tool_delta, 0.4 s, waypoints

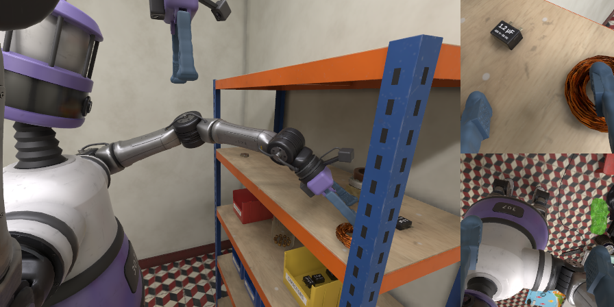R -84 -31 394, 0 100 0, 34 0 -94, 100. L 281 252 427, 72 64 -27, -35 0 -94, 96. Camera 286, 0 27 96, 100 -1 0

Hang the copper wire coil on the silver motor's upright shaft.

R500500500 L495543467500497500500
